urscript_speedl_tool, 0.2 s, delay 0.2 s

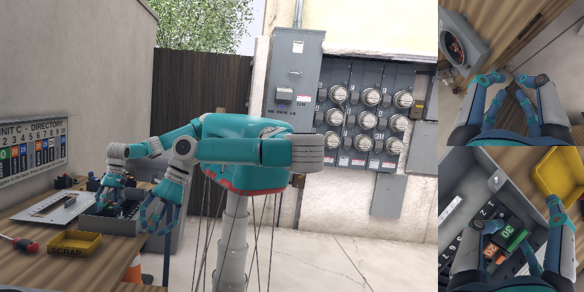R -380 444 1019, -4 95 -31, -100 -3 6, 37, tips 0 -24 122, 75 0 122, 0 27 122, -83 0 119. L -137 337 673, -32 91 -28, 0 29 96, 27, tips 0 21 123, 21 0 123, 0 -20 123, -21 0 123. Base. Camera 521, 1 17 99, 100 -9 0

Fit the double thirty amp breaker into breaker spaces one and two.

speedl(in_tool([0.000, 0.000, 0.000, 0.00, 0.00, 0.00]), a=5) # right
rq_move(178) # right
set_thumb([0.000, -0.093, 0.045]) # right
set_index([0.000, 0.000, 0.000]) # right
set_middle([0.000, 0.134, 0.066]) # right
set_ring([0.000, 0.000, 0.000]) # right
speedl(in_tool([0.000, 0.000, 0.000, 0.00, 0.00, 0.00]), a=5) # left
rq_move(198) # left
set_thumb([0.000, 0.000, 0.000]) # left
set_index([0.000, 0.000, 0.000]) # left
set_middle([0.000, 0.000, 0.000]) # left
set_ring([0.000, 0.000, 0.000]) # left
set_base([0.000, 0.000, 0.00])
